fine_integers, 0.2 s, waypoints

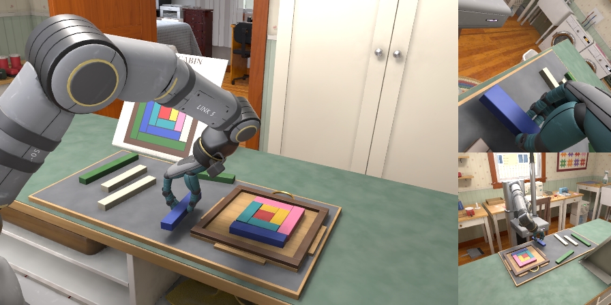R 414 -86 55, 0 -1 -100, -12 99 -1, 20, tips 13 22 104, 18 54 106, 3 55 105. Base. Camera -163 -468 466, 82 41 -39, 45 -89 4
41364,-8616,5470,-1866,31321,-182,1988,1266,2193,10444,1790,5427,10555,326,5455,10531,0,0,0

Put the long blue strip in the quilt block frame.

45208,-12699,7541,-948,31307,-1807,529,1349,2869,10287,1771,4974,10443,331,5197,10450,10,-1,-2
